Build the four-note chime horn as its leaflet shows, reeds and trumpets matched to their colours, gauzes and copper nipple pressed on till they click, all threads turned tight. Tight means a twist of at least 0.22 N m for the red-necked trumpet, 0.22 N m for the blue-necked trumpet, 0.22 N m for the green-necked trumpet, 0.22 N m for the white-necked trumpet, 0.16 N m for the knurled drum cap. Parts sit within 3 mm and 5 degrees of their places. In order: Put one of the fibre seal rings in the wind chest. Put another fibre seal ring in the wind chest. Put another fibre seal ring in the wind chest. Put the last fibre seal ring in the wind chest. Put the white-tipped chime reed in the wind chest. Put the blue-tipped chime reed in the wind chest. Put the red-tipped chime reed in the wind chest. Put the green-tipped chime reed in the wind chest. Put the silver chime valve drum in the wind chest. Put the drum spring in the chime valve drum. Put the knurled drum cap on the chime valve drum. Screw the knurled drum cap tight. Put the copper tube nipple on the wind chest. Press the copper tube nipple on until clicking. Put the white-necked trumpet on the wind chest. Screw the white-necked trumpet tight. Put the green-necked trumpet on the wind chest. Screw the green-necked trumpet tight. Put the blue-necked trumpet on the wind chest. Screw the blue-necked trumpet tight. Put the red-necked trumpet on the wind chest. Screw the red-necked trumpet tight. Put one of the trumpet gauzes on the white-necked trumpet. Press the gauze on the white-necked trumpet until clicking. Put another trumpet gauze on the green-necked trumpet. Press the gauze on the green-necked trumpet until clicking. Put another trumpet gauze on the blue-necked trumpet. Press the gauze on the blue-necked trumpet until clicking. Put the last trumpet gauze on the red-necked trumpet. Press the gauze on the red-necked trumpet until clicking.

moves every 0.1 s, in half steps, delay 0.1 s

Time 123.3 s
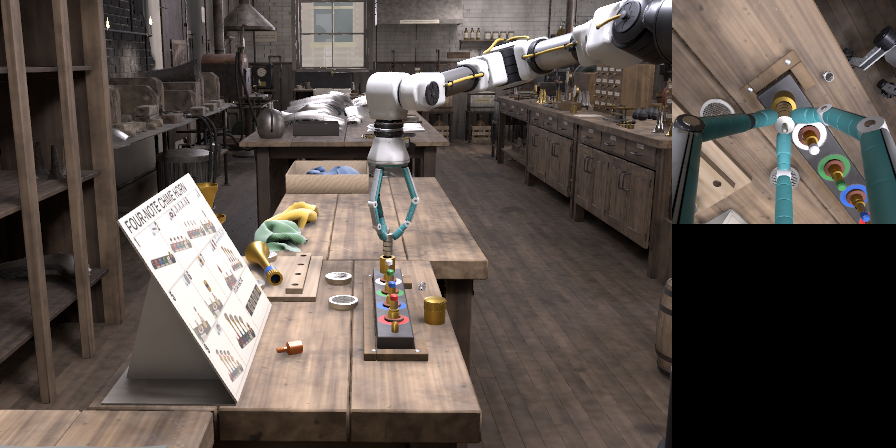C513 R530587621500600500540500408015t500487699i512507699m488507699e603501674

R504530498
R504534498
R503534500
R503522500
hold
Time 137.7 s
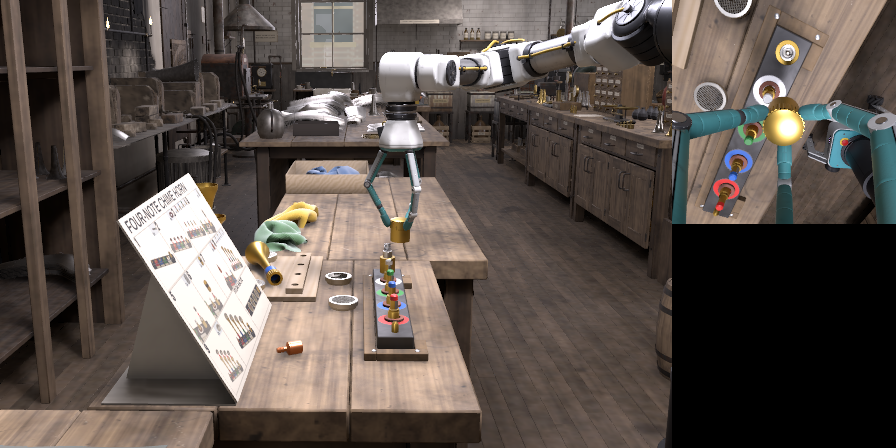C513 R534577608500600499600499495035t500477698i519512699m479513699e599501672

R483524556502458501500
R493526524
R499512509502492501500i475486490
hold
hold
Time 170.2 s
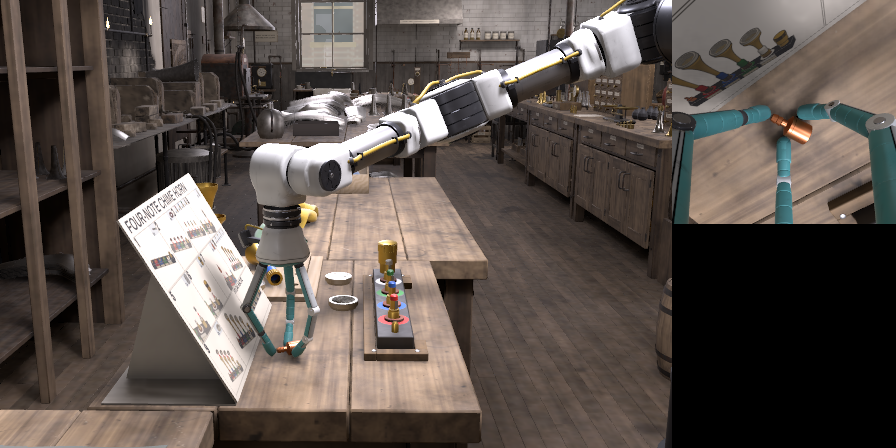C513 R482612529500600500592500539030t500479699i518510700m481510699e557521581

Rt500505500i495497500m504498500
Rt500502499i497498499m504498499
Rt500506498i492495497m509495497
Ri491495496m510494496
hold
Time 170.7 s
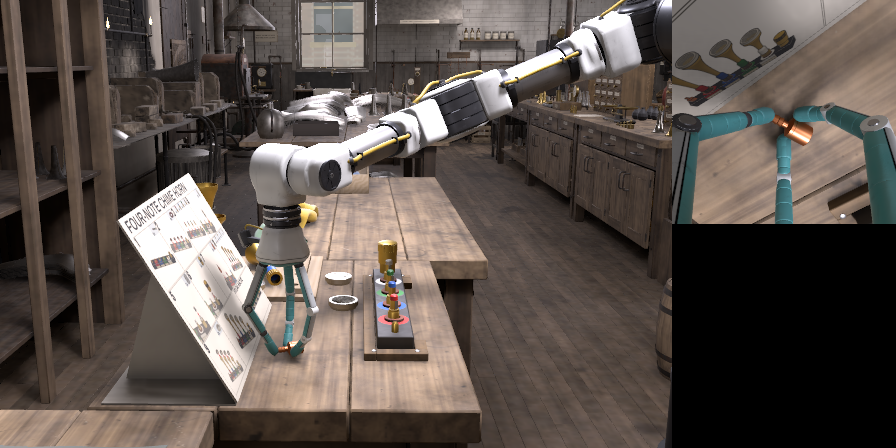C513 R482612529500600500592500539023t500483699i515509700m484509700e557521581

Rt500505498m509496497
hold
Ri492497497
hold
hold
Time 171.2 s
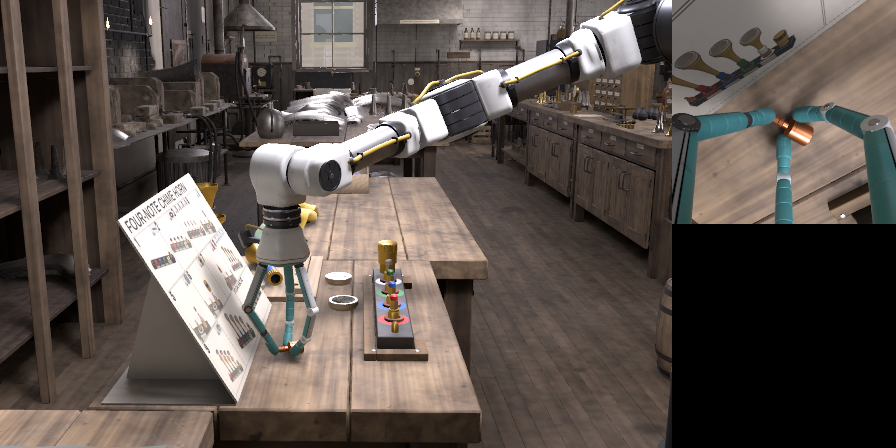C513 R482612529500600500592500539022t500483699i515508699m484509699e557521581

R506472499
R513448499500504503500
R533428501500510507500
R560426505502518511500e497492598
R579432506502522521500e506498614
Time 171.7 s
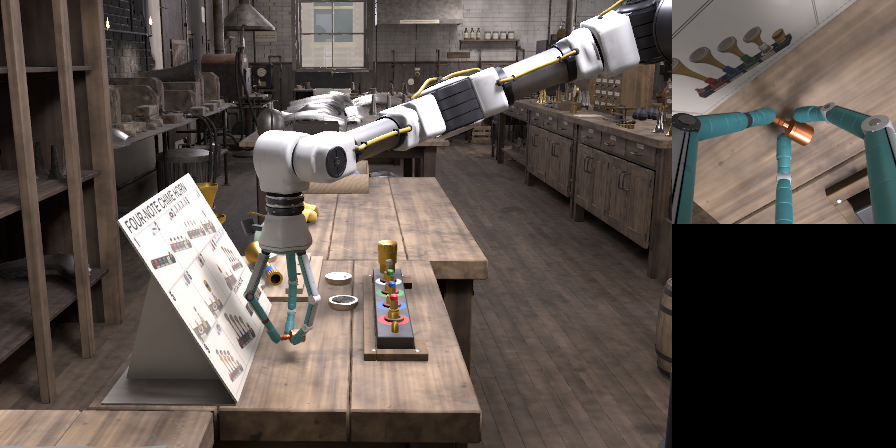C513 R483606529498600500593501537022t500484699i515509699m485509699e556519587

R589442506503524534500
R597452504502524546500
R598460503501524557500
R599470501500520566500t500504499i490497497
R593478499500516573500
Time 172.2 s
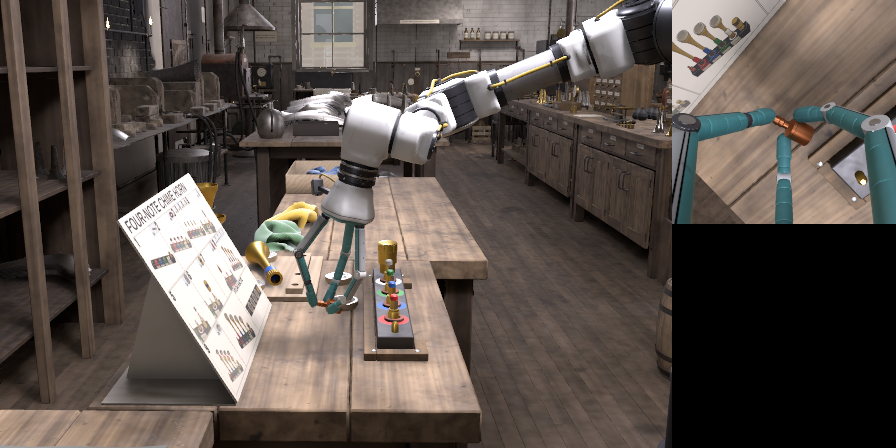C513 R500593532471596504594528521022t500484698i515509699m485509699e560522612

R586486499498510577500
R579492499495506577500
R572498502492500578500
R568502504489496578500
R565508504489490578500
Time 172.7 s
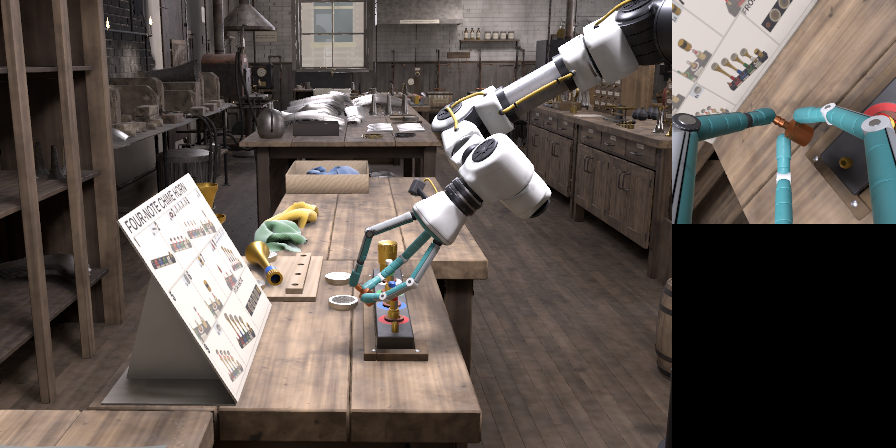C513 R515588533424565506565575512022t500484699i514509699m484509699e568534619

R561514504485484577500i491496497m510496496
R557522506484480575500
R548534504485480563500
R537544504488482548500
R522536500492488529500
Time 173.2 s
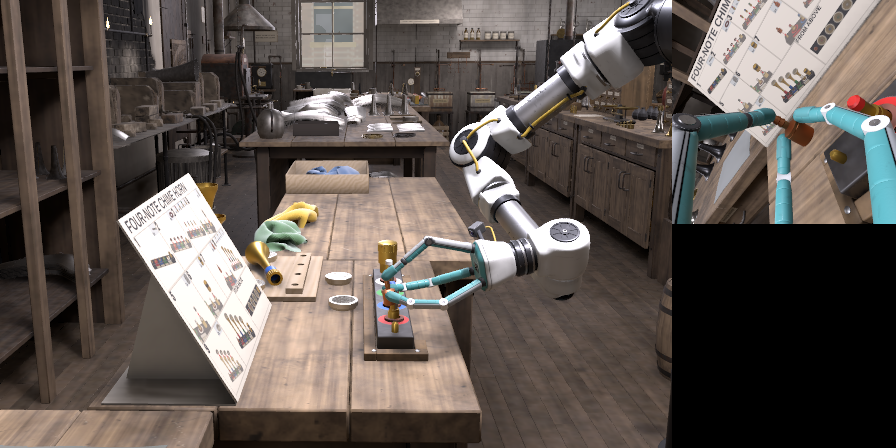C513 R526589534402515492515599505022t500484699i515509699m484509699e578545621

hold
R504504498
hold
hold
R501498498
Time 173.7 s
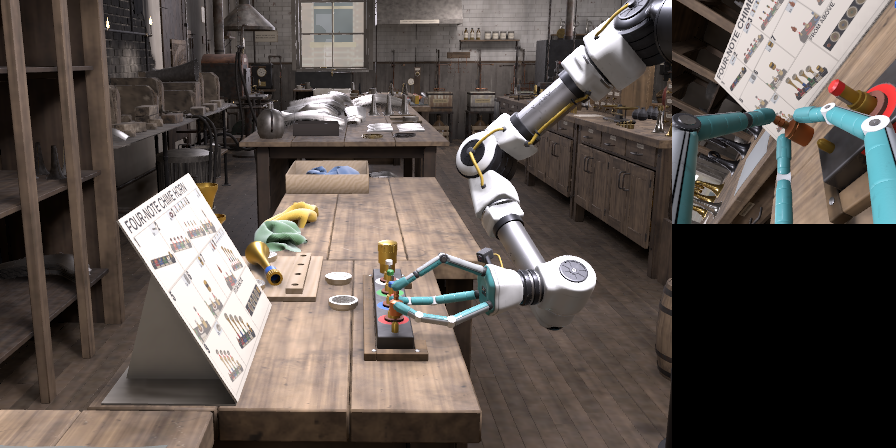C513 R528593534401503486502600502022t500484699i515509699m484509699e580549620

hold
R501498498
hold
R501498498
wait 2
R503502500502500501500
R503508500503500500500e496494499
R503512500
R501512498
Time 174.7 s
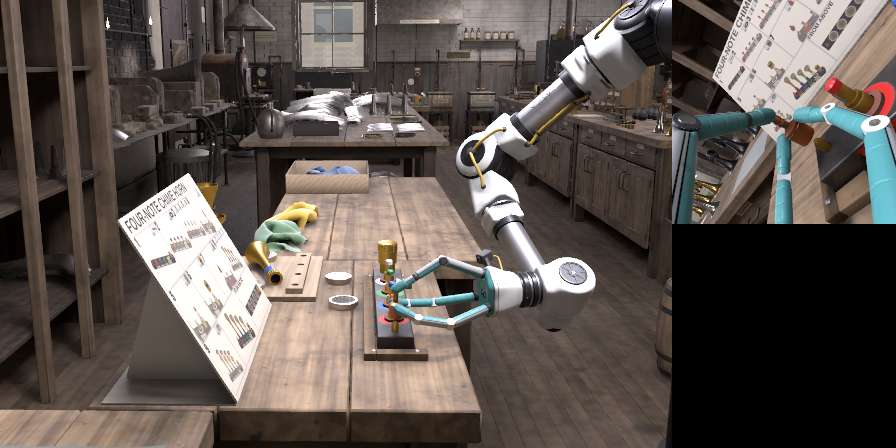C513 R528594534401503486503600503022t500484699i515509699m484509699e580549619

R501514498
R503516500m511497497
R503518500
R504518498
R504512498
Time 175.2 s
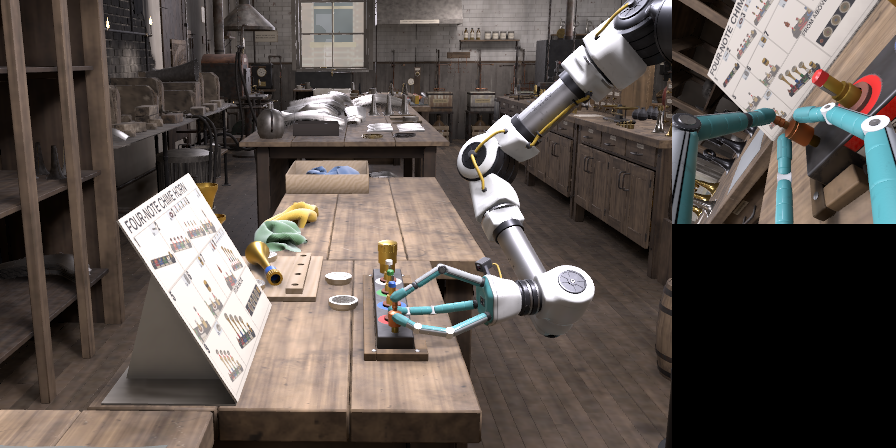C513 R528598534401503486503600503022t500484698i515509699m485510699e580550618

hold
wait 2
R501498498t500501500i495498499m505498499
Rt500499500i499500500m500499500
Ri501500500m499500500
Rt500498500i501501500m499501500
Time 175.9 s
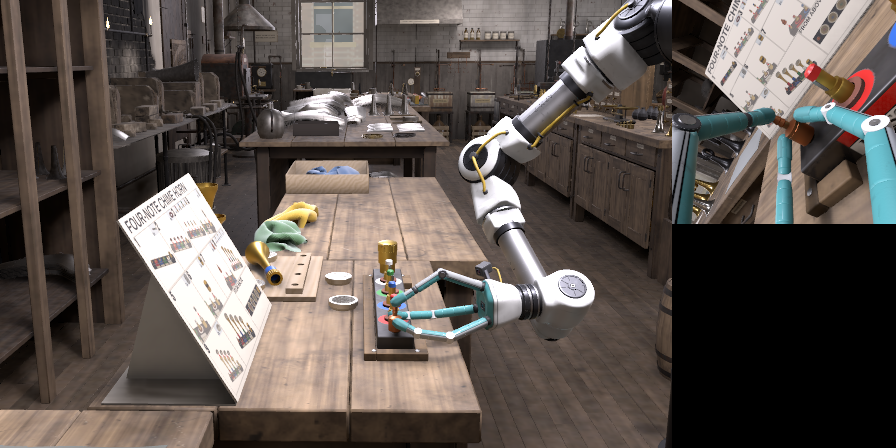C513 R528599533401503486503600503023t500483699i515509700m484510699e581550617

Rt500498500i502501500m499501500
Rt500497500i502501500m498502500
R503498500t500493500i506503500m494503500
Rt500493501
hold
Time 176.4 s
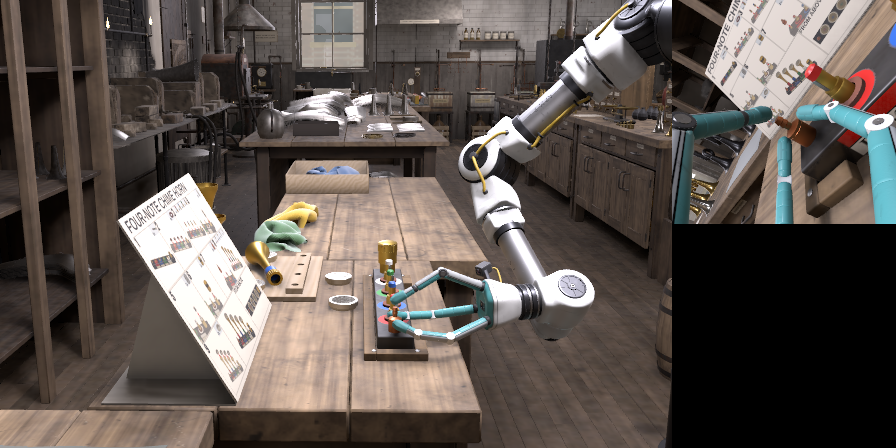C513 R528599533401503486503600503032t500479699i519511700m480512699e581550617

Rt500498501i502501500
R514498500t500499500
R538496505t500499500
R549484507495496489500t500506500i495497500m504497500
R541462507482488473500t500505500
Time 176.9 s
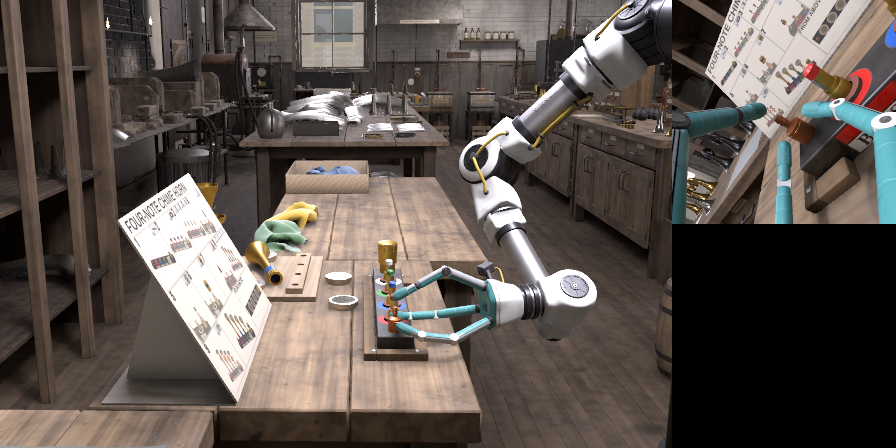C513 R530599534401503486503600503041t500473700i524514700m477514699e582551618

R518446505472484453500t500506500i495497500m504497500
R499444504465486439500t500506500i495497500m504498500e479410603
R489452502466490430500i495497500m504498500e480402596
R484458499469496425500t500506500i495497500m504498500
R481464496476502422500t500506500i495497500m504498500
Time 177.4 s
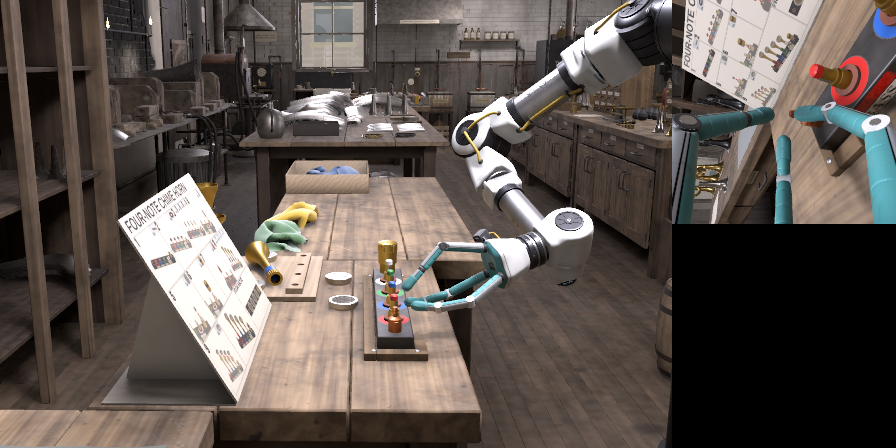C513 R534593535409533474538592486023t500483700i515509700m483510699e579538634

R479468495482510421500t500506500i495497500m504498500
R480472493489516422500t500506500i495497500m504498500
R479476492493522422500t500506500i495497500m504498500
R480480491501526422500t500506500i495497500m504497500e450426477
R477484491507532424500t500505500i495497500m504497500e442430457
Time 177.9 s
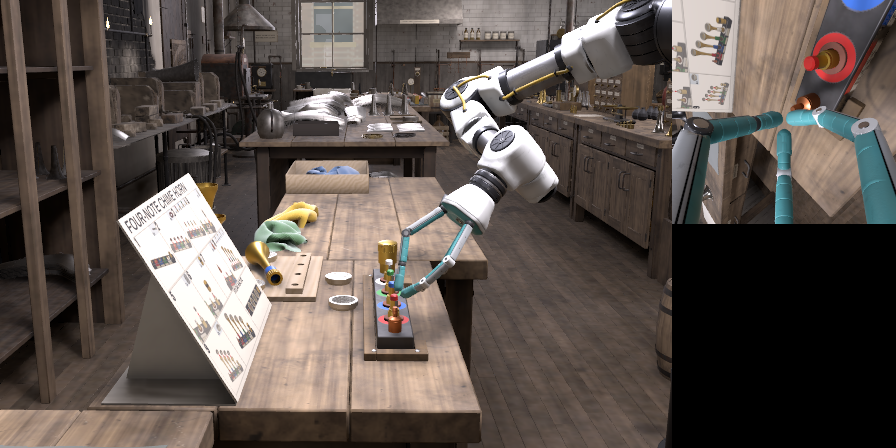C513 R530589534440575473579553470006t500493700i508504700m489506699e573521642

R478486490513536426500m504497500
R478490490519538428500m504498500
R482498490520536433500m505497500
R485510490519532445500t500504498i495496497m503498498
R492516494516524463500t500507497i492495496m506497497
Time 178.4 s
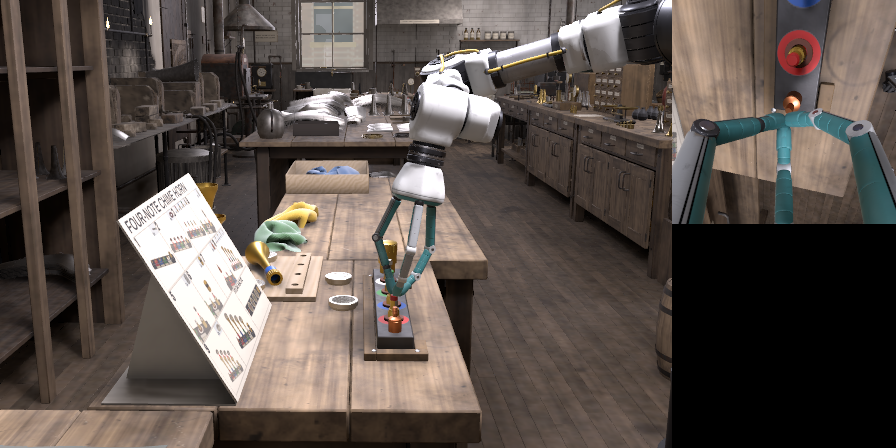C513 R527589533483598492586511450000t500495701i506504701m494504700e561509628

R498510496509514480500m506497497
Ri492495497
hold
hold
Rt500505498i493495497
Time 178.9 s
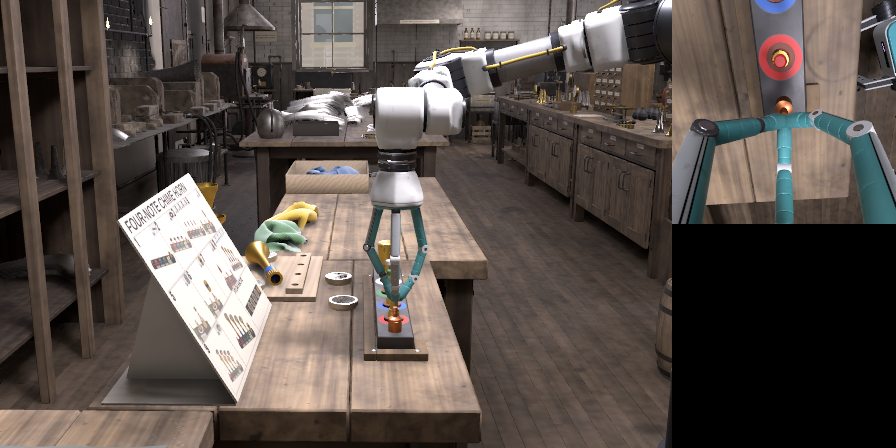C513 R527591533500600499581500441000t500496700i505504700m494504699e557508620

hold
hold
R504498501
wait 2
Ri493496497
R504498498
hold
R504500498t500504498
R501504498
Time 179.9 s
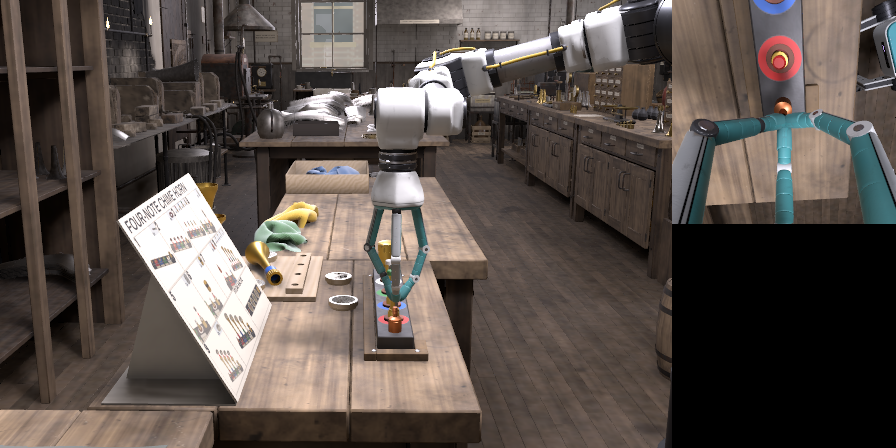C513 R527591533500600499581500441000t500496700i504504700m494504699e557508620

R501512498i494496497
R501516498
R503518500
R503518500
R503520500
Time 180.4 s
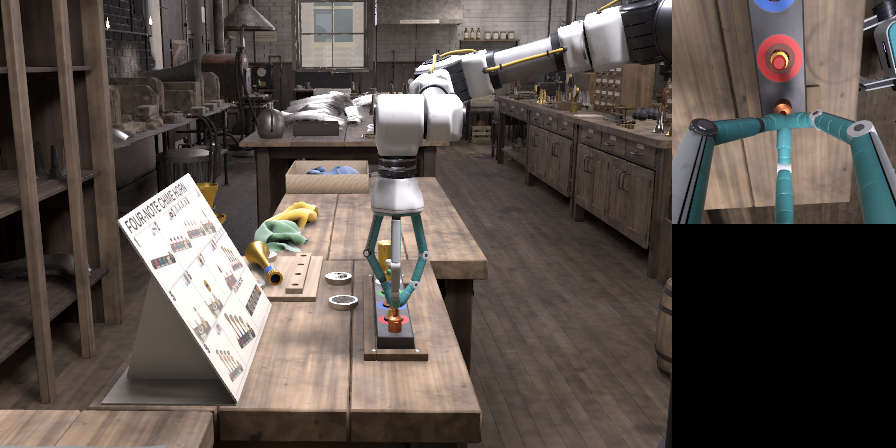C513 R527594533500600499581500441000t500496699i505504700m494504699e558510619

R503524500t500512496i485491493m514492494
R503528500501500498500t500524489i470482483m529483484
R504528501t500518493i476484488m523486489
R504526498t500519493i476484488m523485489
Rt500520493i474483487m524485488
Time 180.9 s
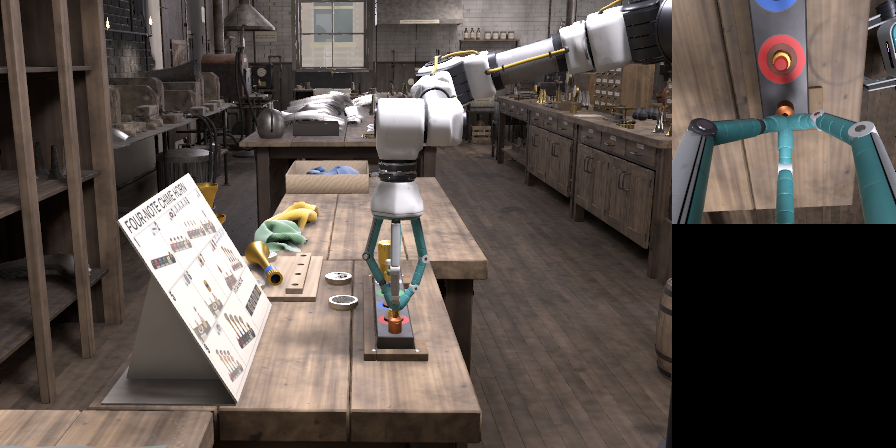C513 R527595533499600499581500441000t500498698i504505699m495504699e558511619

Rt500521492i473482486m525484487
Rt500522491i471480485m526483486
R506524499
R506506499t500516494i478484489m520487490
R506490499t500503499i493493496m507494497
R506486499t500489501i508502500m493503500
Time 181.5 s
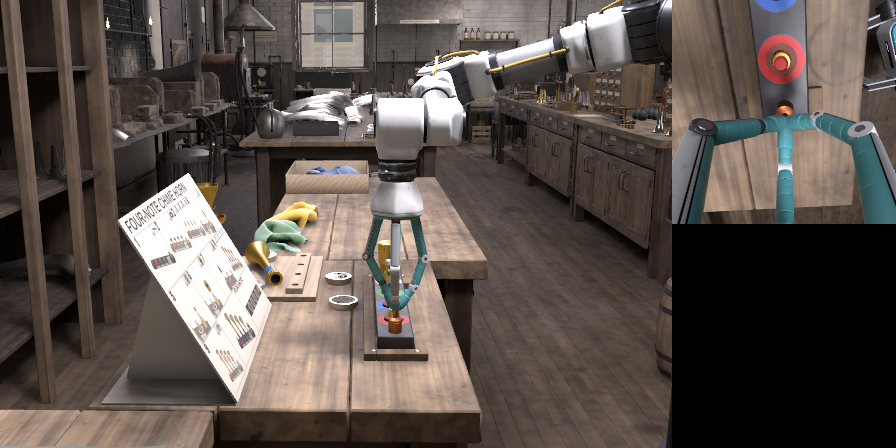C513 R527595533500600499581500441000t500498698i504505699m495504699e558511619

Rt500487501i510504500m491505500
R503498500m492505501
R503512500
R503520500
R503522500
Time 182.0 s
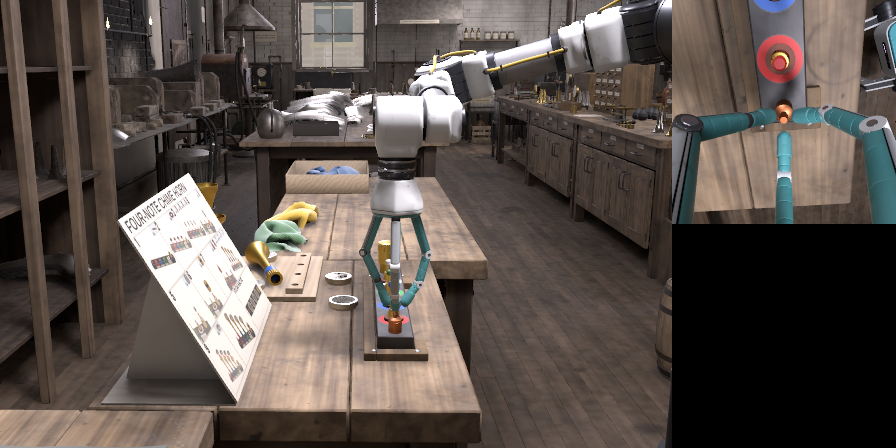C513 R527595533500600500581500441019t500484699i514508699m486508699e558510619

R503514500
hold
hold
Rt500502500i498499500m503498500
Rt500505500i496498500m504497500
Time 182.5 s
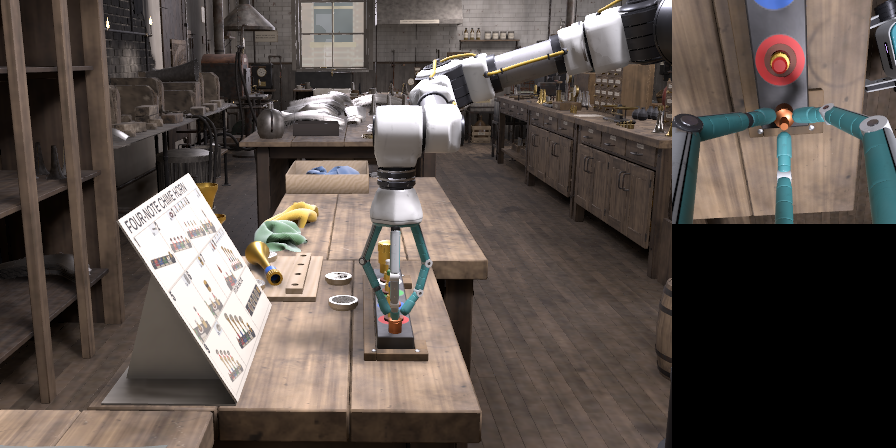C513 R527598533500600500581500441020t500484699i514508699m486508700e558512619

Ri496498500m505497500
Rt500505500i496497500m505497500
Rt500505500i496497500m505497500
Rt500505500m501500500
Rt500502499i498499499m503498498
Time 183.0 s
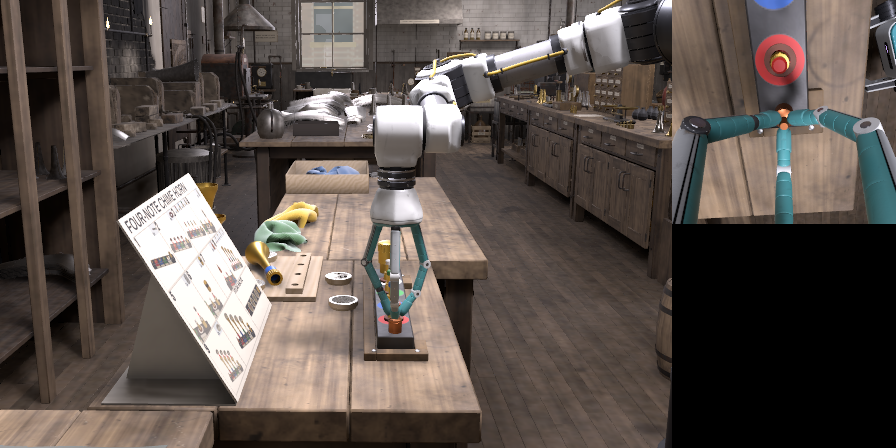C513 R527598533500600500581500441007t500490700i509505700m492505700e558512619

Rt500505498i493496497m509495496
Rt500507497i490494496m512493495
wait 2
R503494500t500507497
R503490500
hold
Rt500508497i490495496m512493495
Rt500509497i489494495m513492495
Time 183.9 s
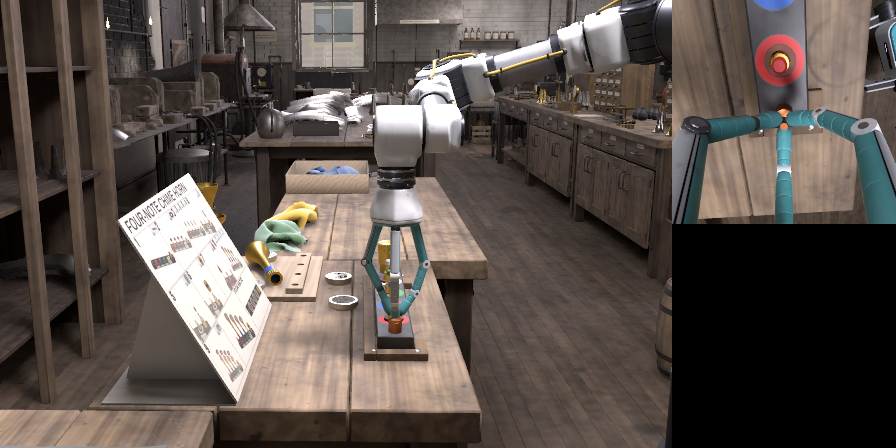C513 R527598534500600500581500441005t500491699i507505699m492504700e558512619

Rt500510496i487493494m515491493
hold
Rt500508497i490494496m511493495
Rt500502500i497498499m504498499
Rt500499500i501500500m499500500
R504492498t500499500i501501500m499501500
Rt500498499i501501499m499501499
Rt500498500i501501500m498501500
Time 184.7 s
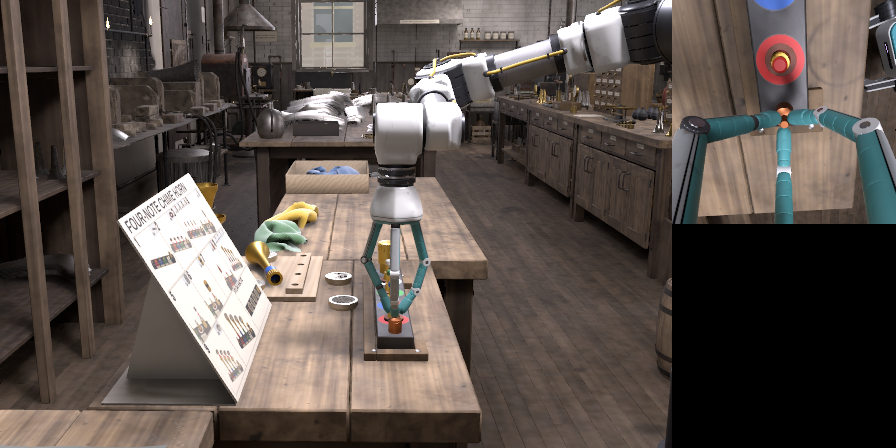C513 R527597533500600500581500441009t500490699i509506700m491505700e558511619

Rt500495500i505503500m494503500
Rm495503500
hold
Rt500499500i501500500
R503494500
R503474500m501500500
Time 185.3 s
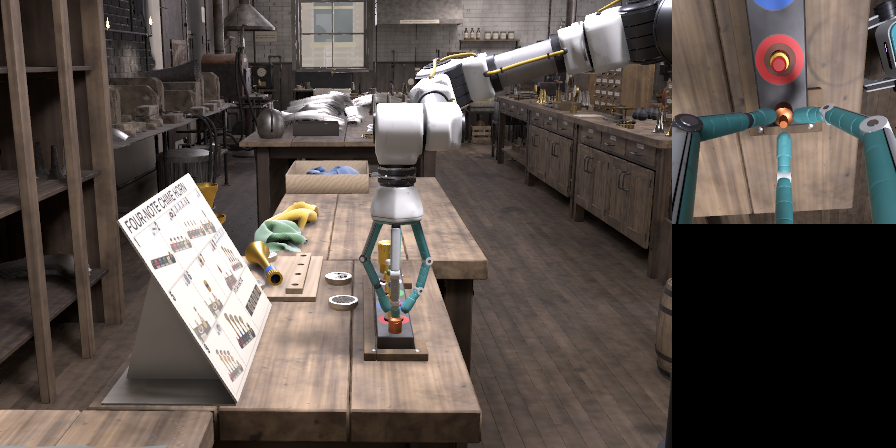C513 R527597533500600500581500441020t500484699i514508700m485509700e558512619

R503448500e494470505
R501432498
R501432498
R504454498
hold
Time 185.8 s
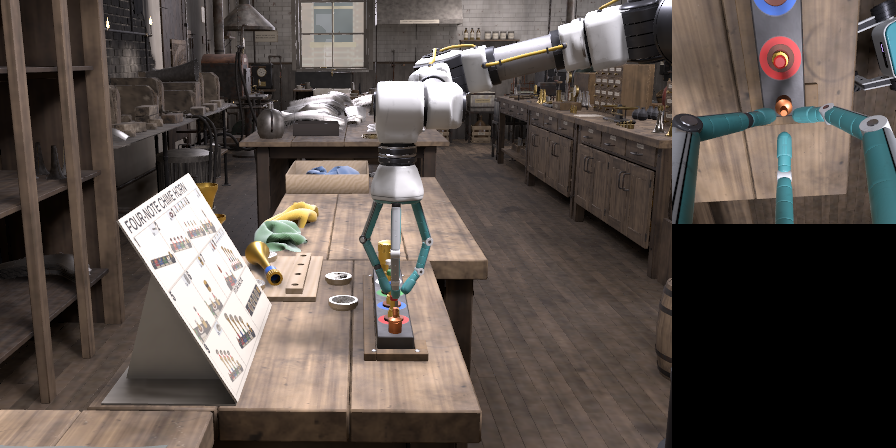C513 R527588533500600500581500441020t500484699i514508700m486509700e557506620

hold
hold
B500499500
B498495504
B494487510
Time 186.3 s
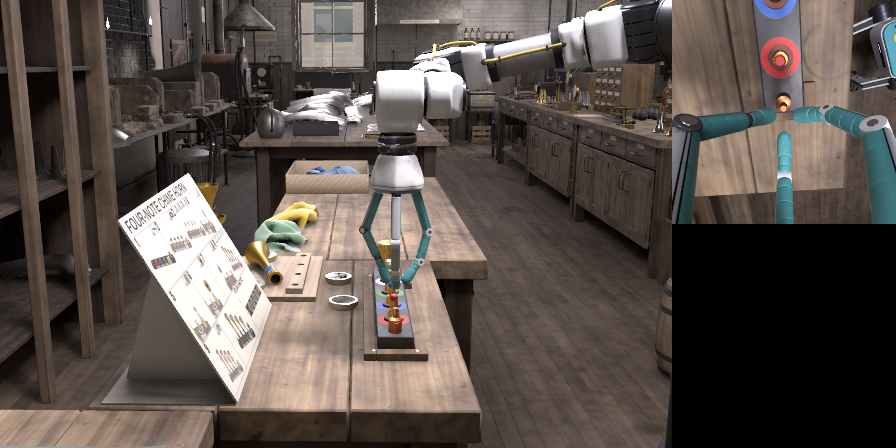C513 R527585533500600500581500441020t500484699i514508700m486509700e557505620

B489478517
B486469524
B482461530
B479453536
B476447541
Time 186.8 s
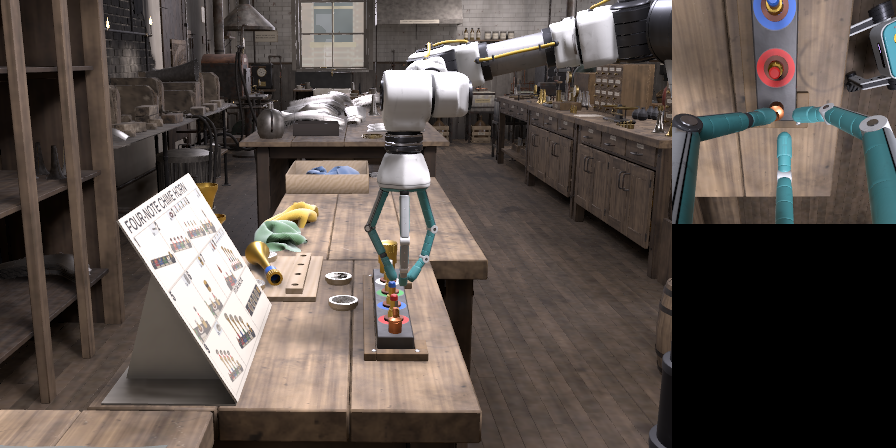C513 R530585538500600500586500448020t500484699i514508700m486509700e553505627

B475443545
B473440548
B472438549
B472437550
B472437550
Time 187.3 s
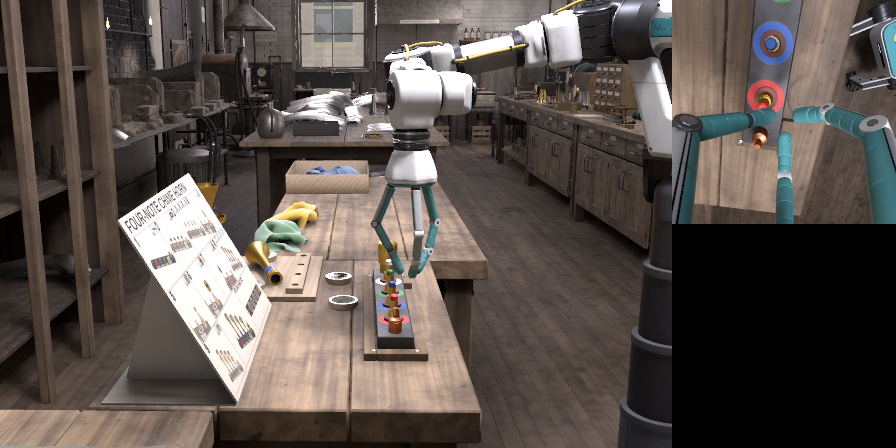C513 R534585550500600500593500464020t500484699i514508700m486509700e543505640

B473438548
B474442545
B476447541
B479453537
B482460532
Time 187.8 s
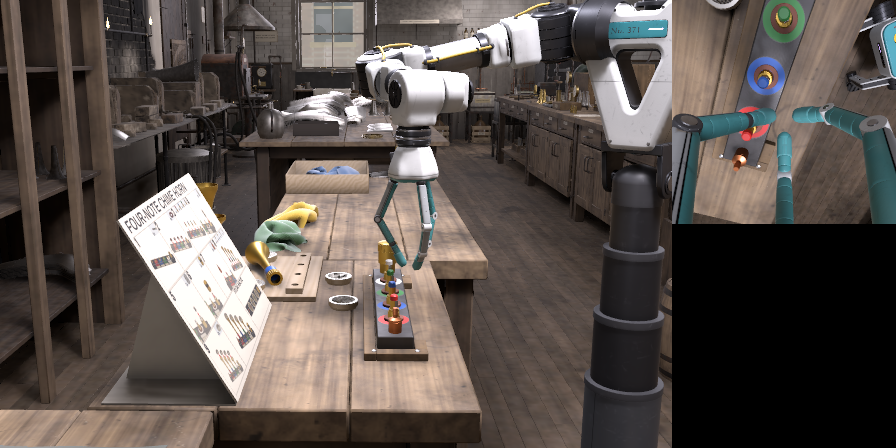C513 R536585562501600500598499480020t500484699i514508700m486509700e529505652

B485469525
B489477518
B494486511
B497494505
hold
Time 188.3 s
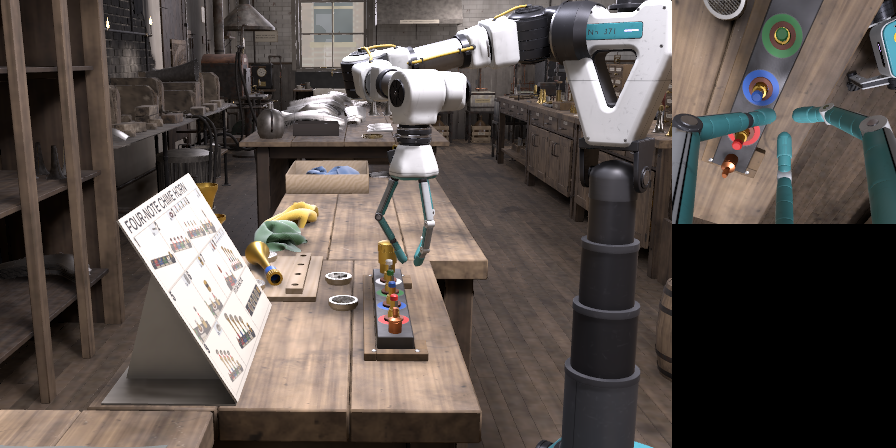C513 R537585566500600500599500487020t500484699i514508700m486509700e522505655

hold
hold
hold
R497496505t500499500m499500500
R487484515500506500500t500493500i505503500m494503500
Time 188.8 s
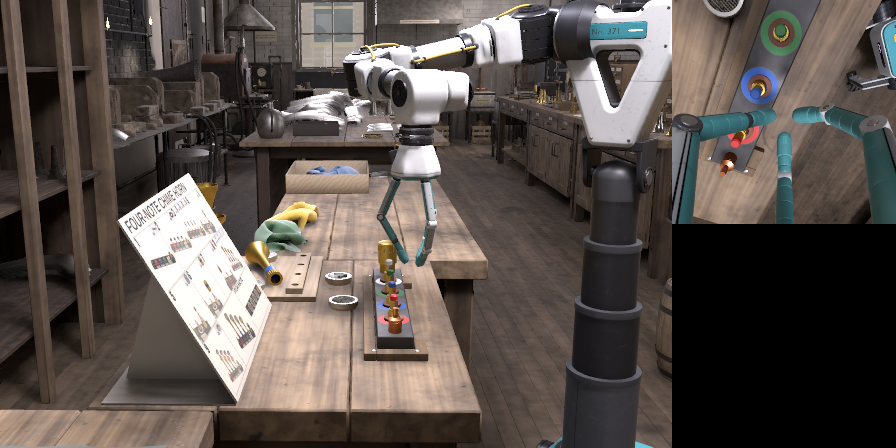C513 R537585566500600500599500487020t500484699i514508700m486509700e522505656

R472468527500512500500t500488500i510506500m490506500
R446454545500522500500t500484500i514508500m486508500
R428448562500530500500t500484500i515509500m485508500
R412446573500536500500t500486500i513507500m487507500
R409448578500538500500
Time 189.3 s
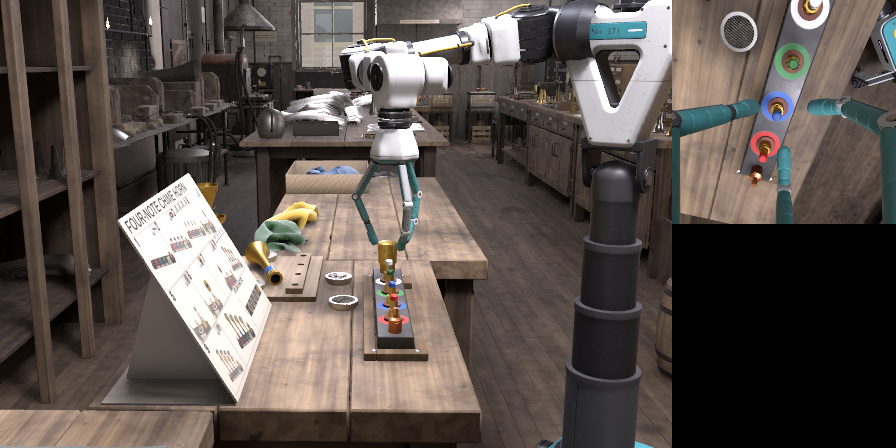C513 R527577574500600500596500473060t500463699i531518700m469518700e520502664

R406450578500538500500i504502500
R406452578502538501500e500470573
R406454578502538501500e502468567
R406454578502540501500
R405456580502540501500
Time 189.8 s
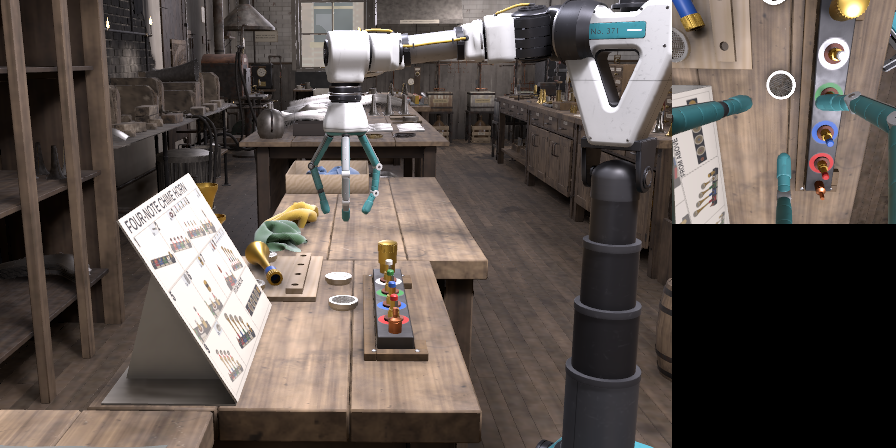C513 R505567591500600500585500447072t500458699i537521700m463521700e519495681

R404456582500540500500
R404458582500538500500
R404458582500538500500
R405460580502540501500
R405460580502540501500
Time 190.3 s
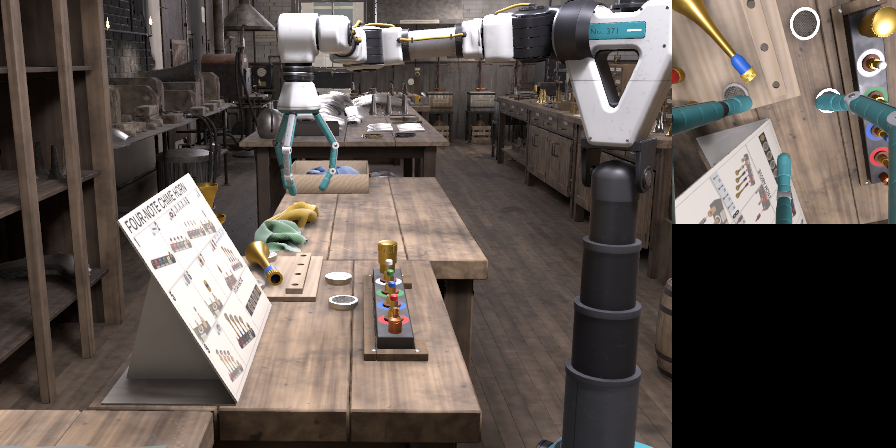C513 R483558609501600499565499424072t500458699i537521700m463521700e521491693

R405462580502540501500e505484518
R404462582502540501500e504482512
R404464582502540501500
R404466582502540501500
R402470580500540503500
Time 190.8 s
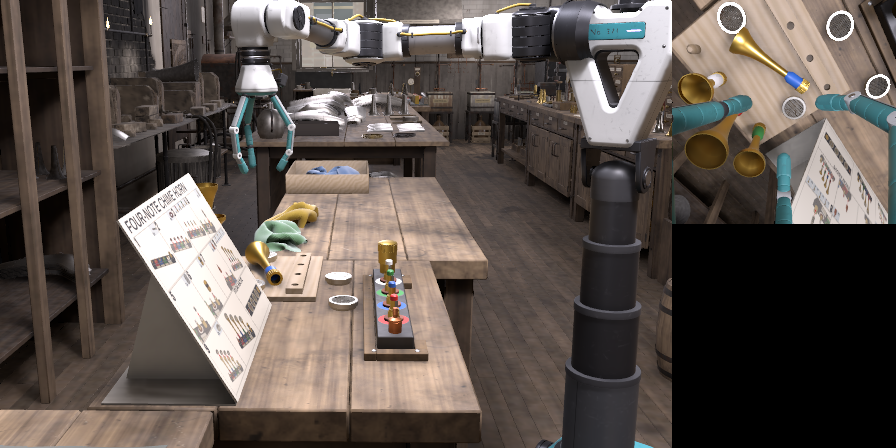C513 R461551627501600500538500408072t500458699i537521700m463521700e522488696

R401474582500540503500
R404478582500540503500
R409486578502538501500
R432504560502530501500
R457520541503520502500
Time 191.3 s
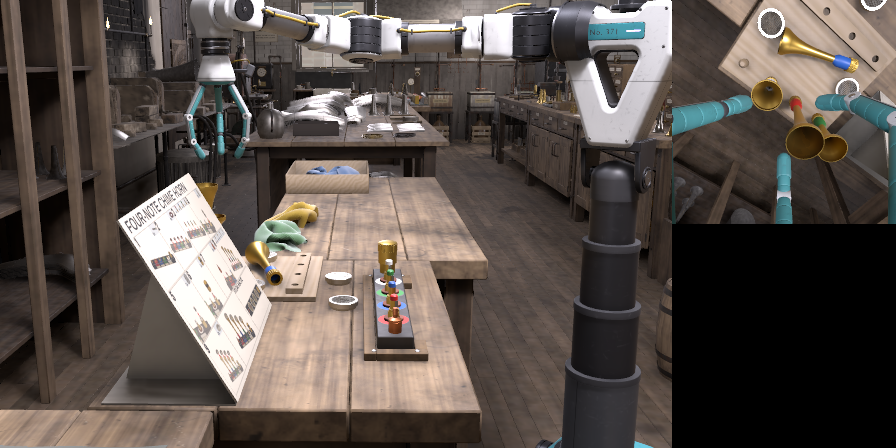C513 R439547644501600499509499400072t500458699i537521700m463521700e520486690

R481518521502510504500
hold
hold
hold
R506498499
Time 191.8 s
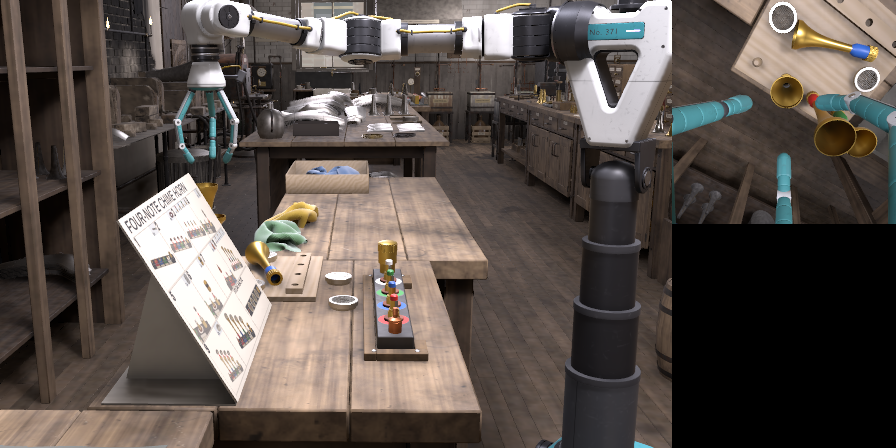C513 R434549648500600500503500400072t500458699i537521700m463521700e519486685

hold
R507498500
R510496497
Re497492490
hold
R506496499
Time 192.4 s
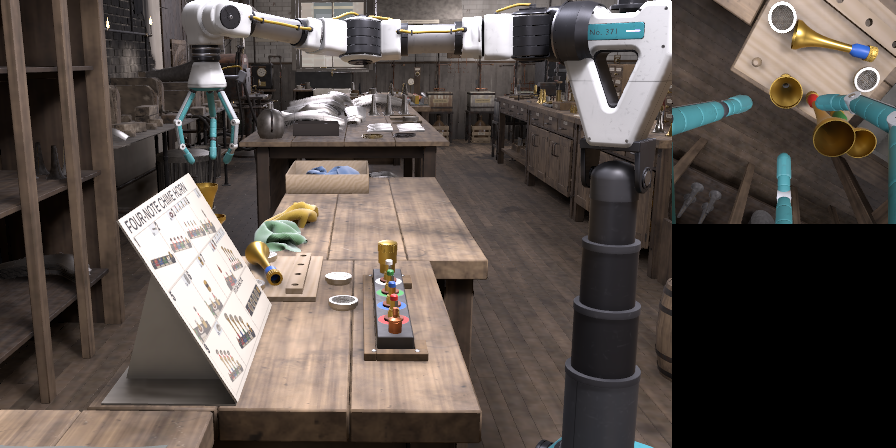C513 R434550648500600501503501400072t500458699i537521700m463521700e519486686

hold
hold
R506520499
R507546497
R505580496498500499500
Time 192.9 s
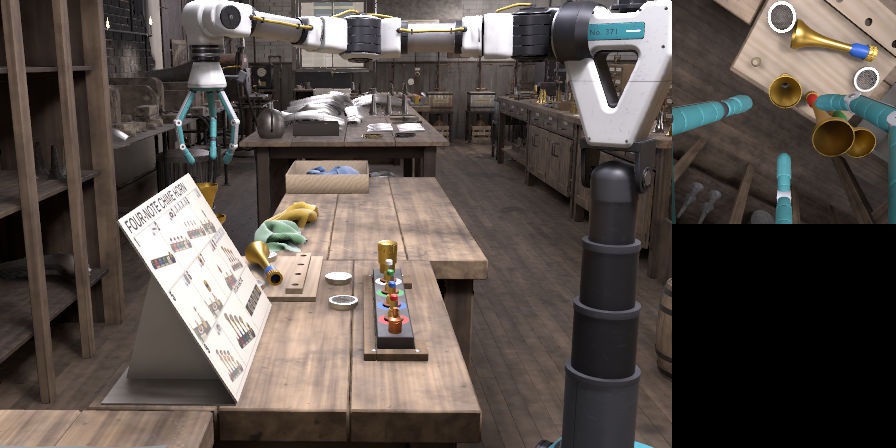C513 R434550648500600500503500400072t500458699i537521700m463521700e519486686

R504600498
R506614499
R506614499
R507598500
R506576499
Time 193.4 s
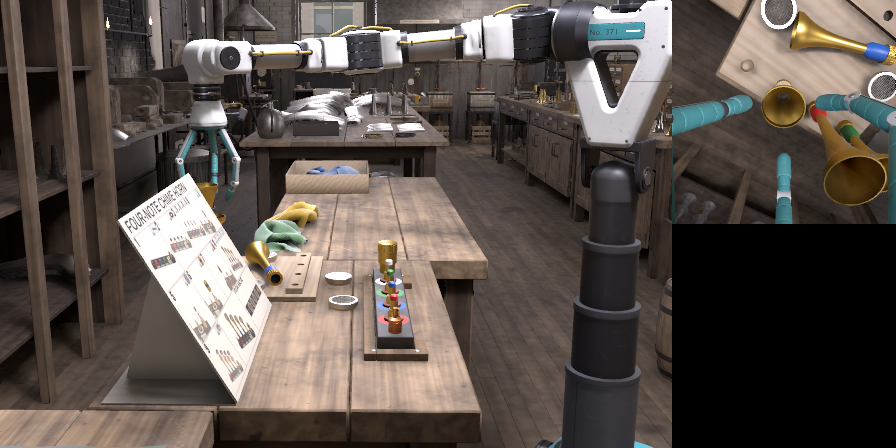C513 R434572647501600500503500400072t500458699i537521700m463521700e520494685

R506544502
hold
hold
hold
R506496499
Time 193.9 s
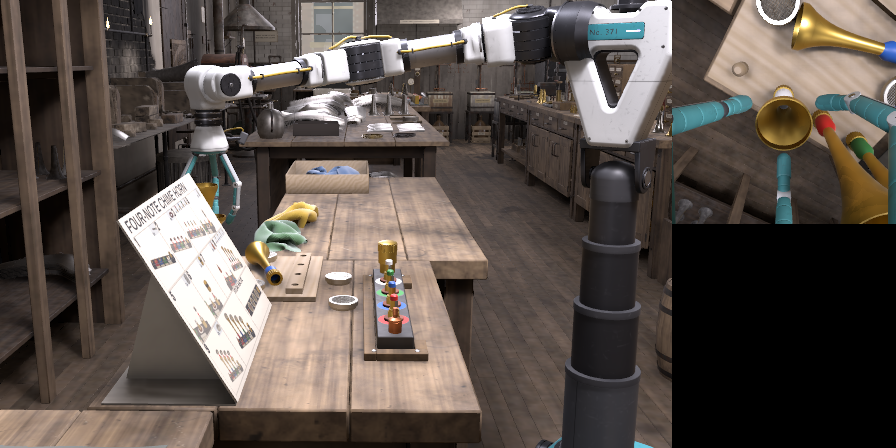C513 R434583647500600500503500400072t500458699i537521700m463521700e520499683

hold
Rt500505500i495498500m505497500
hold
Rt500505500i495497500
Rt500505500i496497500m505497500
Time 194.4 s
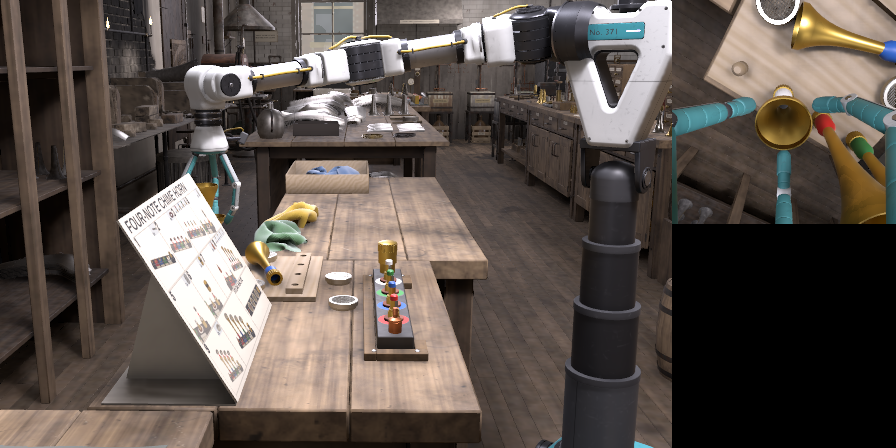C513 R434583647500600500503500400063t500462699i532519700m468519700e520499683

Ri496497500m505497500
Rt500505500i495497500m505497500
Rt500505500i495497500m505497500
Rt500503500i495497499m505497499
Rt500511497i485492495m516491495
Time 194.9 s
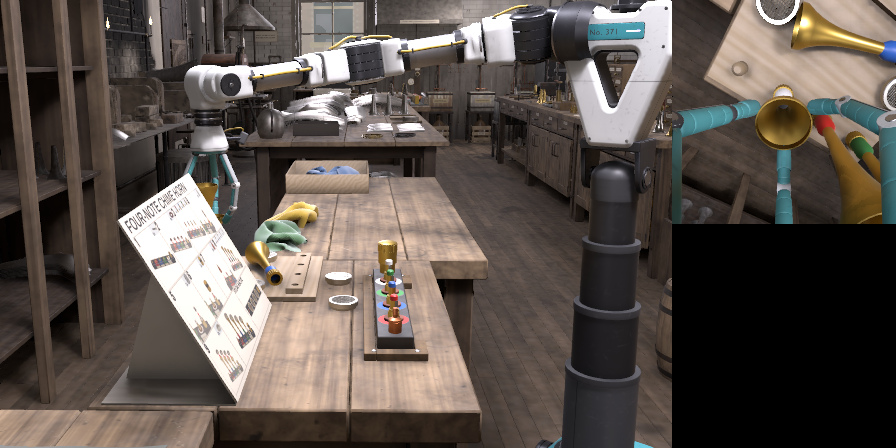C513 R434583647500600500503500400053t500467700i529516700m472516700e520499683

Rt500519495i475486492m525486492
Rt500521494i473485491m527484491
hold
Ri474484491
Rt500519495
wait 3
